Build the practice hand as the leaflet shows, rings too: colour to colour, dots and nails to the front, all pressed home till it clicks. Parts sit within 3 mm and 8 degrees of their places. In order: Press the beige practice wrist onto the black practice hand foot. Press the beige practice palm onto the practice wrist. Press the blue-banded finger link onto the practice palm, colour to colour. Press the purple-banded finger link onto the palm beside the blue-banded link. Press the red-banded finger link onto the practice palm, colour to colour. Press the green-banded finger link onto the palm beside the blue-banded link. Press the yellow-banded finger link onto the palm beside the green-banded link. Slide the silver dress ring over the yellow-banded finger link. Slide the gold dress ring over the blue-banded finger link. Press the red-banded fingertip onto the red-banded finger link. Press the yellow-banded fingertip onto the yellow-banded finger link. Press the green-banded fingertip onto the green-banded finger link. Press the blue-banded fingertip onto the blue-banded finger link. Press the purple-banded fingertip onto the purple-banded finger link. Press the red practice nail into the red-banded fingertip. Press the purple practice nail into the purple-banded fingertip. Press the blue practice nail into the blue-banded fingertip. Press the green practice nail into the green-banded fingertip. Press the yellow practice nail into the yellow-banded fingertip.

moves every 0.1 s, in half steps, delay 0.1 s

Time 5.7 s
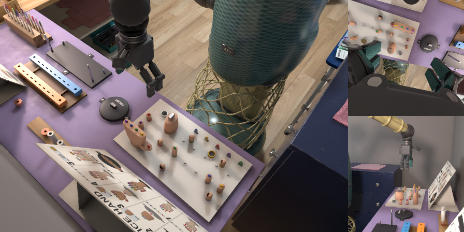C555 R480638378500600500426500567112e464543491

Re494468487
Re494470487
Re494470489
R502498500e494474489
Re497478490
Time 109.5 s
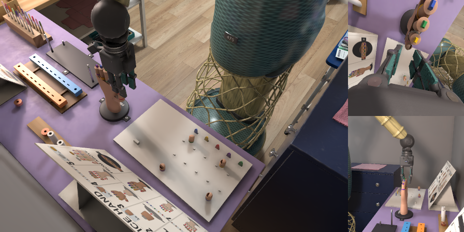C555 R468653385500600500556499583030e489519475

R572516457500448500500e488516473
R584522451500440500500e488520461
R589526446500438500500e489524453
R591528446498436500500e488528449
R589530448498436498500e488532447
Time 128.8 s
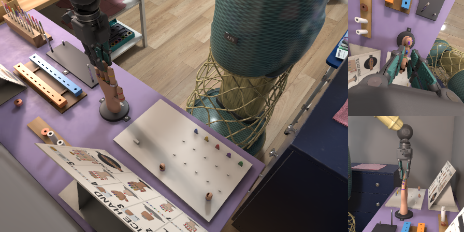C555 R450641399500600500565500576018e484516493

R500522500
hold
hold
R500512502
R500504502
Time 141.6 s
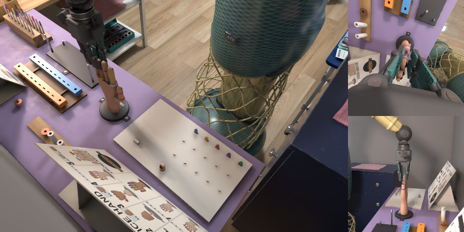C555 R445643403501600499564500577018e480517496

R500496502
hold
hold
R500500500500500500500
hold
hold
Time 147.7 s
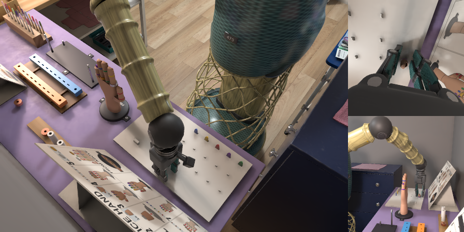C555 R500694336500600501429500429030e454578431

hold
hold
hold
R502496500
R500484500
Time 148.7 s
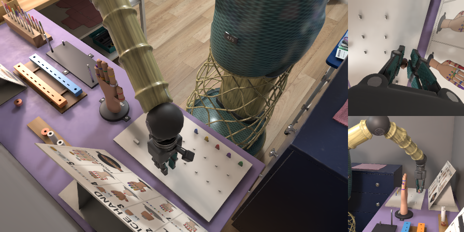C555 R499683338500600500425500434018e454572436

R457412553500562500500
R452418558502570498500
R450424560502574498500e504434578
R449426562502578500500e508434580
R445430565502582500500e514434581
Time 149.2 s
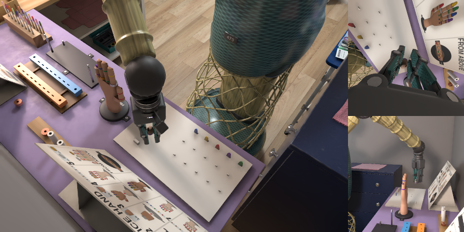C555 R488660351501600499401501486018e453553456

R443432567502582500500e518436580
R443438567502584500500e522442580
R443442567502584500500e528444577
R443446567502584500500e533448574
R445450567502584500500e537450569
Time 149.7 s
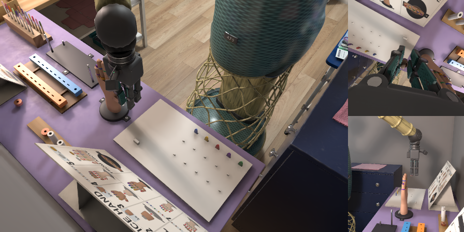C555 R473643369501600499419501559018e458536479

R443454567502584502500e538454565
R443456567502584502500e541456561
R443462567502584500500e544460554
R443468565502584500500e548462547
R445476565502582500500e546466540
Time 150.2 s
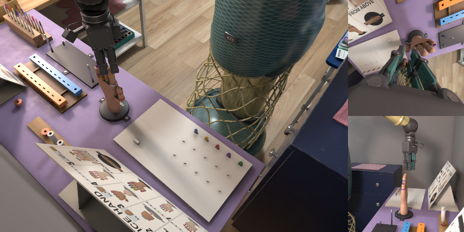C555 R457631387501600500484501599018e468524497

R447484563502580502500e547468531
R452496558502570502500
R459510549502560502500
R469526535502546502500
R479540523500530500500e505498491
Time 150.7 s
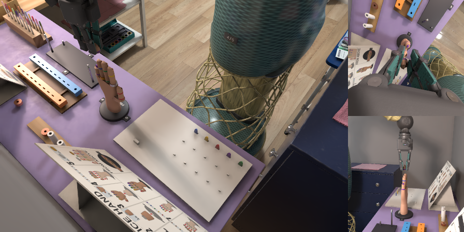C555 R444628403501600500551500586018e479517505

R490552512500516500500e490506485
R495556505e487510478
R500546500e489508479
R502532500e492506487
R502514500e497502494
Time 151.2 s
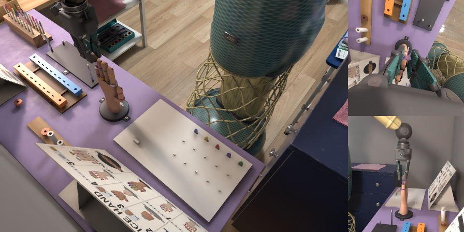C555 R441641406501600500563499578018e478518500

Re500502500
R500498500
hold
R500500500
R500504500
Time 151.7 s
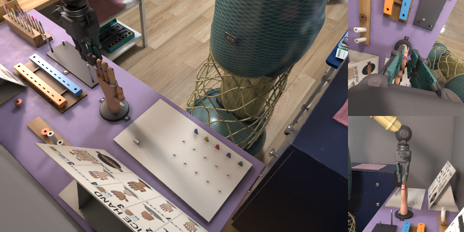C555 R441643406501600500563499578018e477519500

R500508500500498500500
R502508500
R502508500
R502510500
R500510500
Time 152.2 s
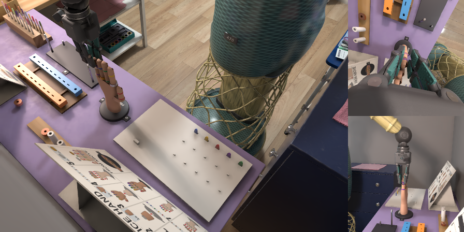C555 R441645406501600500562499578018e477519499

R500506500
hold
hold
R500504500500492500500
R500504498500484500500
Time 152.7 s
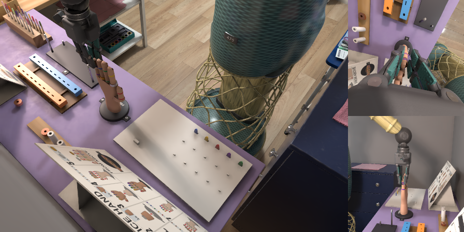C555 R441645406501600500562500579018e476519498

R500504498502488500500
R500502500
hold
hold
hold
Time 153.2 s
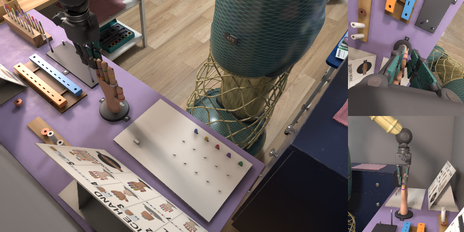C555 R440646406501600500556499583018e475520499

hold
R502508500
R500516500
R500516500e491504495
R500518500e491504495
Re495504493
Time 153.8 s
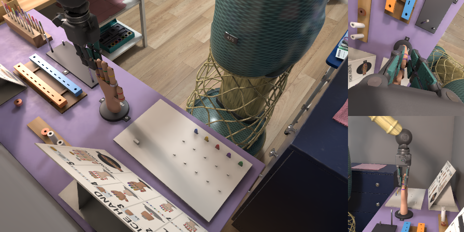C555 R440647406501600500556499583018e474520498

hold
R502510500
R502502502
R500498502
R500494500
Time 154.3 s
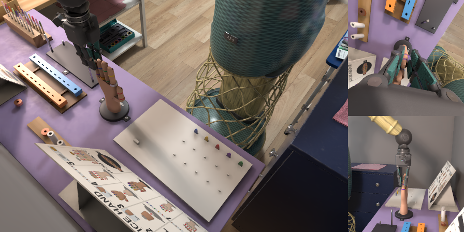C555 R440647406501600500556500583018e474520499

hold
hold
R500500500
hold
R500500502500500500500
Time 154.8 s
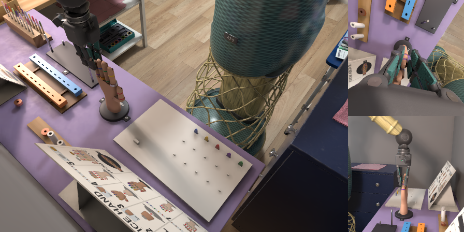C555 R440647406501600500556499583018e474520498

hold
R500498500500500500510
hold
hold
R502500500
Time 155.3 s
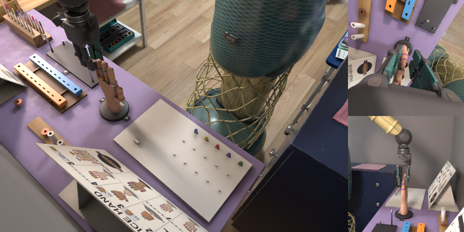C555 R440647406501600500556500583028e474520499

Re492504503
Re474514516
Re458522529
R500502502e452528531
Re450530532
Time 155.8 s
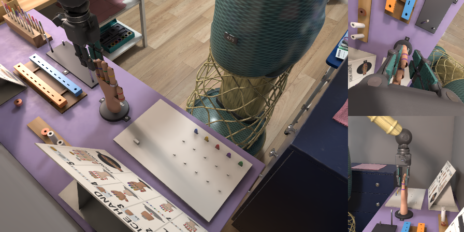C555 R440647406501600500556500583028e469523502

Re448534532
Re448536530
R500500500e450538528
R500498500e455536527
R502484500e475520522
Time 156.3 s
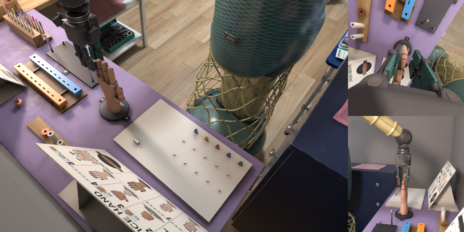C555 R440647406501600500556500583028e456532511

R502464500e498502516
R506444497e513490516
R513434494e518484513
R527440488e523480503
R541456480e527480490
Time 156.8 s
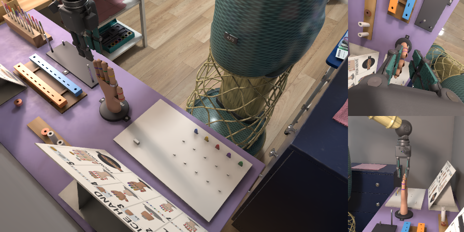C555 R442634405501600500556500583028e455532516

R564470468502502500500e532478473
R583484459502504500500e536476460
R592502456e537476450
R596514455500502500500e536478444
R598524453498504500500e537480438
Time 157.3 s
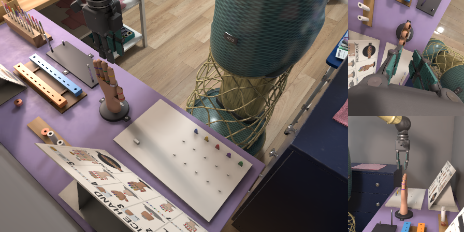C555 R462630396500600501558499582028e464526508

R598530453e537484434
R596536455500502498500e538490430
R594540456500504498500e540494427
R592544456e539496425
R592546456498502498500e541498423
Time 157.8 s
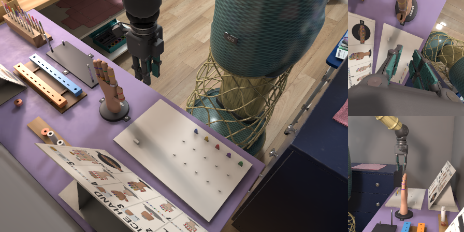C555 R488639384500600501560499580028e476522489

R590548456498504498500e545502422
R589552456
R589554456
R587556459500502500500
R587558459500504500500
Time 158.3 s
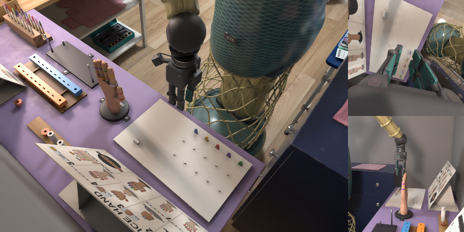C555 R512653372500600501562499578028e490522467

R585562459498504498500
R583564459
R579568462498502498500e553532423
R576570464e549536424
R566570468498502500500e548538430
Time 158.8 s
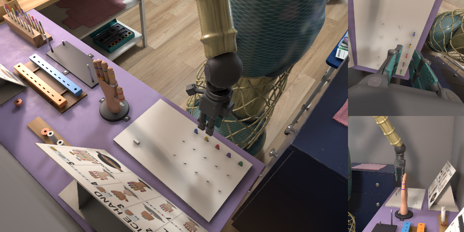C555 R535670362500600501564499576028e507528445

R551566476e531538439
R538558482498502498500e501540451
R521544489e483534464
R507530495e483524478
R502514500e491512491
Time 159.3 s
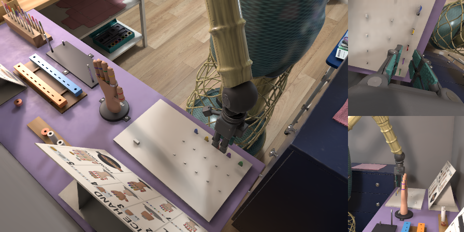C555 R546686357500600501566499576028e512538430

R502504502500500500500
hold
hold
R500512500500500500490
R500524500
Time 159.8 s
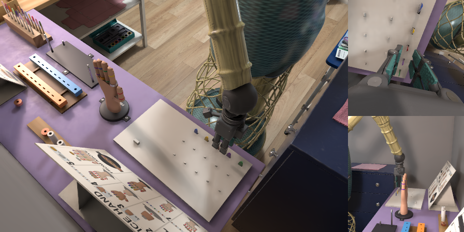C555 R546687357500600500566499576028e511539429

R500526500e496516484
R500520500e488516488
R500512500e491510493
hold
hold
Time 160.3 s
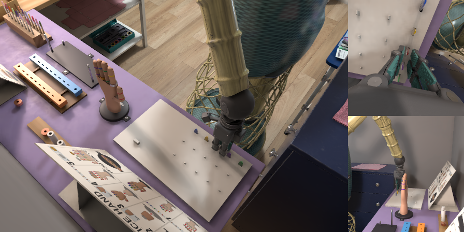C555 R546692357501600501566499575018e510543426

hold
R500500500500500500482
hold
hold
hold
